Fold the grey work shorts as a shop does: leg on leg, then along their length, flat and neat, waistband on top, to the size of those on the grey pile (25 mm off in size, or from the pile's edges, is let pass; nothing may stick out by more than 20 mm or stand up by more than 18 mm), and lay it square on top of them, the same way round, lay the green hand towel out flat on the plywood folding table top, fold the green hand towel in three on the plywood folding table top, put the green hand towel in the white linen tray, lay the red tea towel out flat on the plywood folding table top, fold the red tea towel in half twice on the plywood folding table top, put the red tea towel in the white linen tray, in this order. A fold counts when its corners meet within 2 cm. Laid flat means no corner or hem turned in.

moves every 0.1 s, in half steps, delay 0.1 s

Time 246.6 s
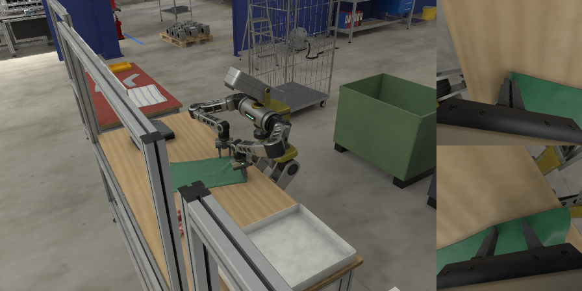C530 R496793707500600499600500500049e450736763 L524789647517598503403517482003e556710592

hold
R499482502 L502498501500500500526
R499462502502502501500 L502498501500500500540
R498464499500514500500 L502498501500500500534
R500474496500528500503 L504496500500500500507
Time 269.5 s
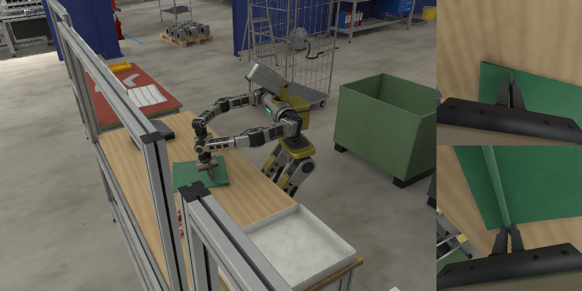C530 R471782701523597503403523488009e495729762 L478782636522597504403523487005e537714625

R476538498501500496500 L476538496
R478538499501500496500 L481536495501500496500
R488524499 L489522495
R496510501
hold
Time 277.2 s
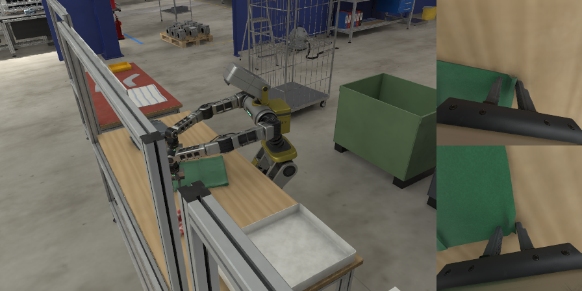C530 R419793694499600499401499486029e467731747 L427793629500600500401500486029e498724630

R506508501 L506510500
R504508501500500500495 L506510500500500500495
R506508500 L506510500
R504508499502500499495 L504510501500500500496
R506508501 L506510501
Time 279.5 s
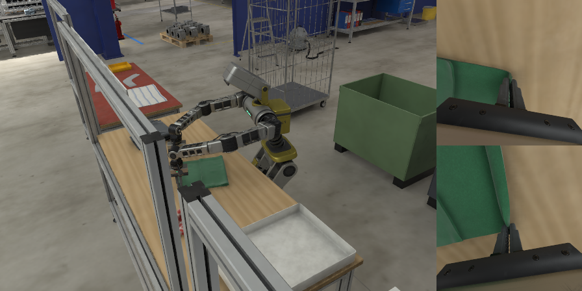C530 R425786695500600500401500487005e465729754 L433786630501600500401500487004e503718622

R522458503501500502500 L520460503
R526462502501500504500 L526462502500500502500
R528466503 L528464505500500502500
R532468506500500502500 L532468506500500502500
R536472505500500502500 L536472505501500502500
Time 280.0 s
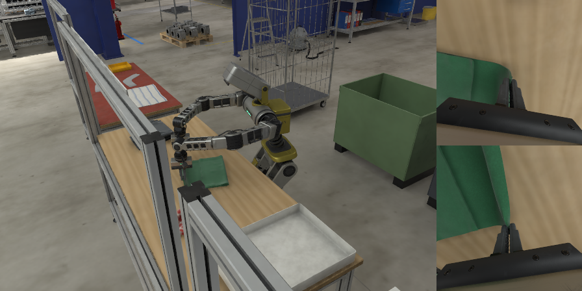C530 R431775696498600500401498487005e463723760 L440775631498600499401498487004e509710615

R538476505500500502500 L538476503501500502500
R540480506500500502500 L538480505500500502500
R541484508500500502500 L540484506500500502500
R541486508500500502500 L542484506
R544488505 L544488507500500502500e536486478
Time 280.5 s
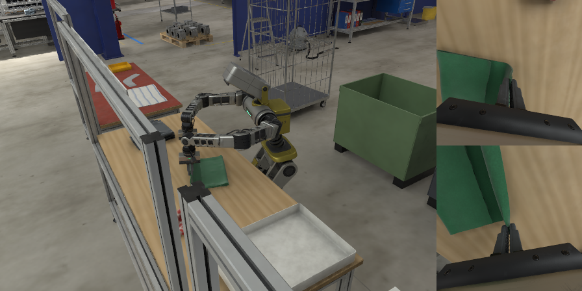C530 R442769698495600499401495487005e462720767 L451770632496600499401495488004e519706608

R544490507500500502500 L544490507500500502500e536486480
R544494507 L544494507500500502500
R544498507500500502500 L544498505500500502500
R546504505501500502500 L544504505501500502500
R544508505501500504500 L544508507501500502500
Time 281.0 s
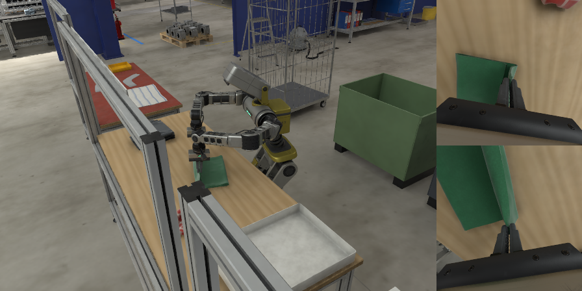C530 R455768699493600499401493487005e462719772 L463768634493600498401493488004e529704602

R544514507 L544512507499500504500
R541516508500500502500 L542516506
R542518506499500504500 L540518506500500502500
R540520506499500504500 L540520506499500504500
R538522505499500504500 L540522506501500504500
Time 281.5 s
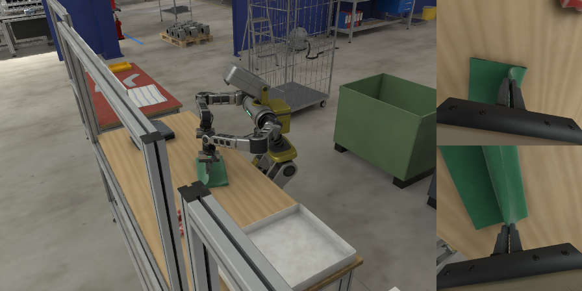C530 R467772701489599499401489487005e462720773 L475772636490599498401490488004e538706597

R538524505 L538524505501500504500
R538526505500500502500 L536526505
R535530507501500504500 L534528504499500504500
R532532506501500504500 L532532504e522510493
R528534503499500504500 L530536503499500504500
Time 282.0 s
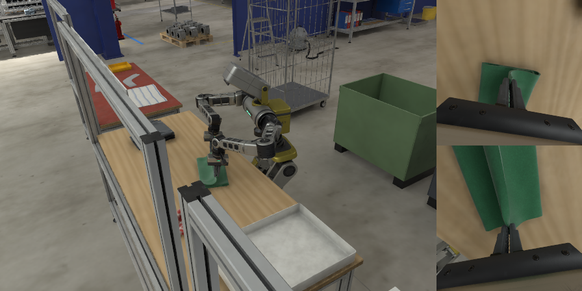C530 R477779703486599499402486487005e462724772 L485779637486599498402486488004e547711594

R524538504499500504500 L524536504499500504500
R520536503499500504500 L520536503499500504500
R512522501 L512522501
R504508501500500502500 L504508501
hold
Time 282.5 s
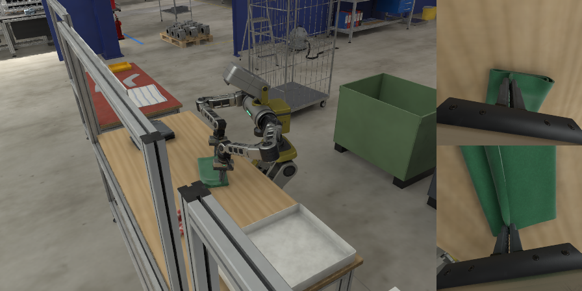C530 R482787703483599498402483487005e462728771 L490787638484599497402483488004e551714593

hold
R500498500500500500524 L500498500500500500524
R500496500500500500540 L500496500500500500540
R500490500501500496540 L500490500501500496540
R502486500502500490511 L502488500502500492511
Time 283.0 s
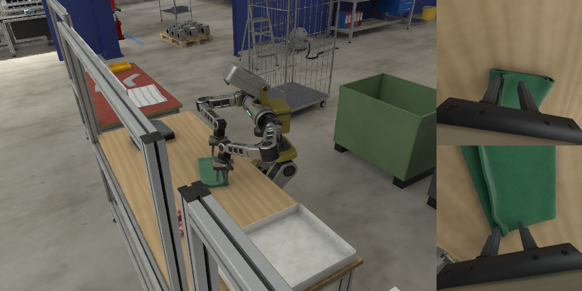C530 R482787703484599498402484487047e462728771 L490786638484599497402484488047e550714593

L500492500501500494500
R500496500499500496504 L500494500501500496505
R504486499500500492500 L504486501500500490500
R508474500501500486503 L508476502502500484503
R510470502502500484500 L510470500502500484500
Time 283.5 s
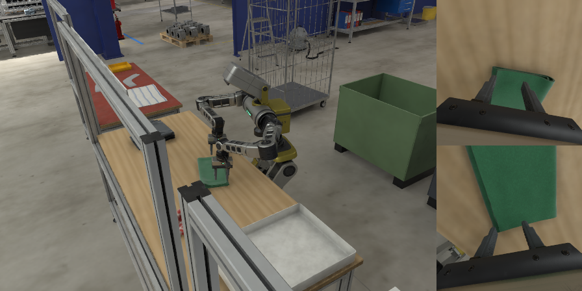C530 R483783703492600499401492487055e462728772 L491783638493600499401493487056e549712593

R508472502503500486500 L510470500501500486500
R506482501502500492500 L506482501
hold
hold
hold
R508508492499500506500 L508506510499500506497
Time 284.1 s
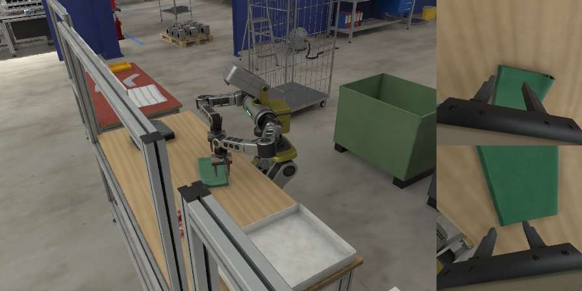C530 R484778704500600500401500487055e462726772 L492778638500600500401500488056e547710594

R514514485499502512497 L514514518499500512496
R516518485499502514500 L513520516499500514500
R511522490499502514500 L509524513499500514500
R507530496498500510500 L506528510500500510500
R504530499 L501528502500500506500e500504502
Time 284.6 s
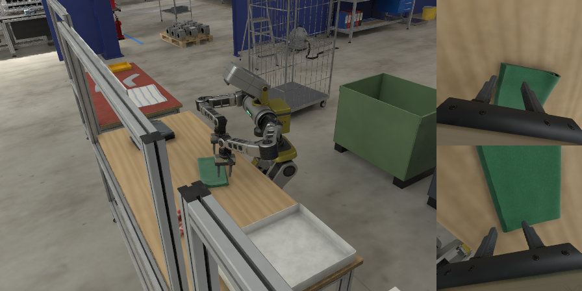C530 R487781701491600499401491488052e462727767 L495781641492600498401492488052e550713593

R500518500 L500520500
hold
R500500500
hold
hold
R500504500 L500504500
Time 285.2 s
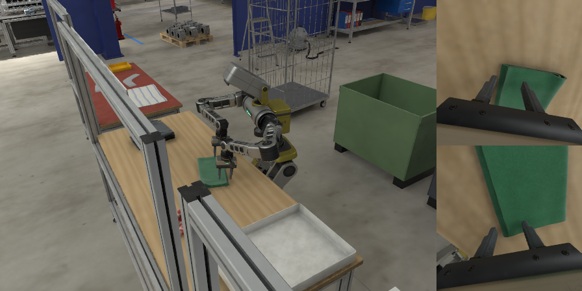C530 R488786701488599498401488488052e463729767 L495786642488599499402488488052e550713593

R500508500 L500508500
R500510500 L500510500
R500510500 L500510500
R500510500501500502500 L500510500
R500510500 L500510500
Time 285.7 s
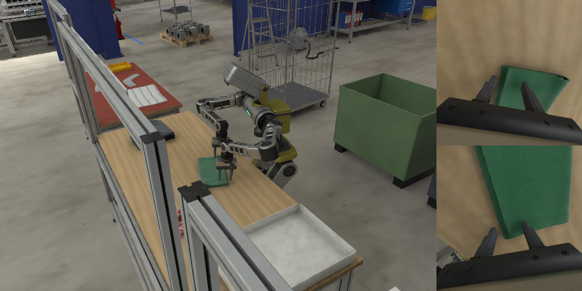C530 R488788701489599498401488488052e463730767 L495788642488599498402488487052e550714593

R500510500 L500510500
R500510500 L500510500
R500510502 L500510500
R500510502 L500510500
R500512500 L500510500
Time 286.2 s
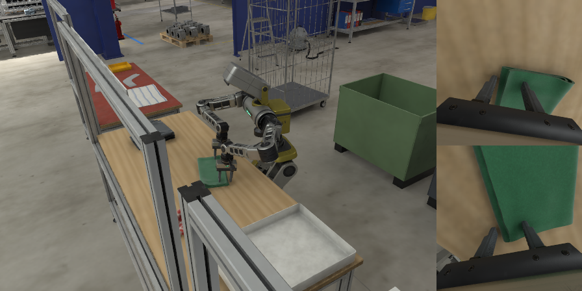C530 R488791701487599499402487488052e463731766 L495791642488599499402488488052e549715593

R500512500 L500510500
R500510500 L500510500
R500512500 L500512500
R500500500500500500500 L500500500
hold
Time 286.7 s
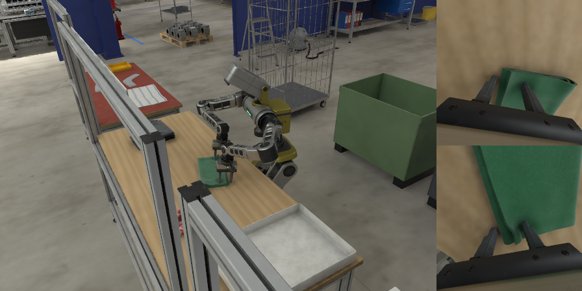C530 R488793701487599499402487488052e463732766 L495793642487599498402487488052e548715593

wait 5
R500504500500500498500 L500504500
hold
R500504500 L500504500
R500506500500500498494 L500506500500500498495
L498506500
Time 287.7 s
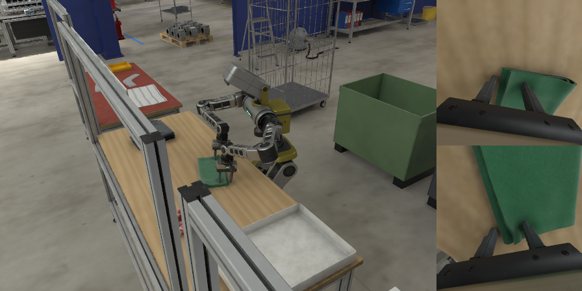C530 R488793701487599499402487488052e463732766 L495793642487599498402487487050e549715593

R498506501500500498493 L498506500500500498493
L496504499
R496506501500500498496 L498506500500500498495
L496506499
R496506501500500498494 L496508499500500498495
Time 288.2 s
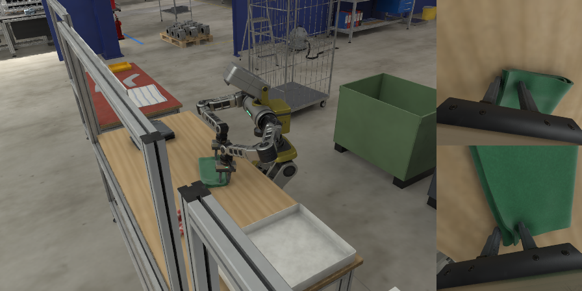C530 R487793701487599499402487488036e463732766 L494793642487599498402487487036e548715593

R494506500 L496506499
R496506501500500498496 L498506500500500498495
R494506500 L496506499
R496506501500500498494 L496506499500500498495
R494506500 L494506499
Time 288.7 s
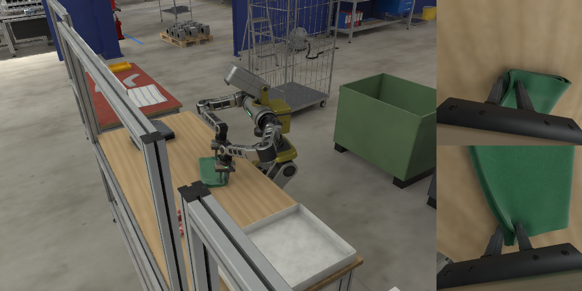C530 R486792701487599498402487488022e463732767 L493792642487599499402487487023e547715593

R496506501500502498495 L496506499500500498494
R494506500 L496506499
R494506500502500499493 L496506499500500498493
R494506500 L494506499
R494506500500500500492 L495506497500500498492
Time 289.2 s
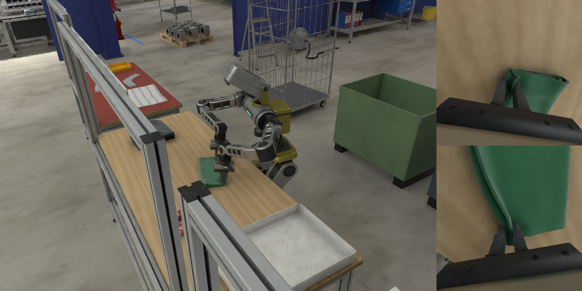C530 R485792701487599499402487488016e463732767 L492792642487599499402487487015e546715593

R494506500 L495506497500500498494
R492508500500500498493 L494508499500500498495
R490506500502500499493 L494508499498500500495
R490506500502500500493 L492508498
R492506500
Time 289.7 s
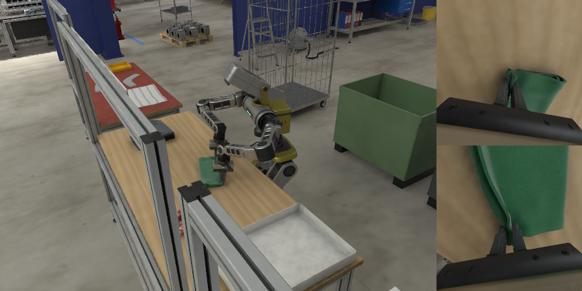C530 R483792700487599499402487487013e463731768 L490792642487599498402487488008e545715594

hold
L499506498
hold
L499508498
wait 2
R492484500500502498500 L495486497502498499500
R488462499 L491464496
R486454499 L484452496
